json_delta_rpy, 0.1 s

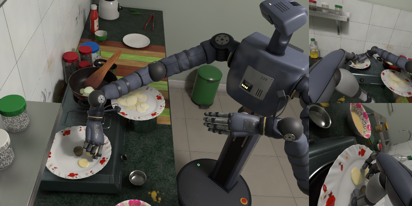R 754 -325 137, 38 -14 -91, 34 94 0, 35, tips 15 13 111, 15 81 112, 6 44 74, -10 40 66, -21 39 59. L 462 36 436, -20 -77 -60, -86 43 -27, 96, tips 15 12 123, 21 -106 124, 4 -106 125, -13 -107 122, -28 -104 102. Camera 1179 304 1110, -58 -46 -67, -69 71 11

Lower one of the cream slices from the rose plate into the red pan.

{"right": {"position": {"x": 1.1, "y": 0.3, "z": -2.1}}}
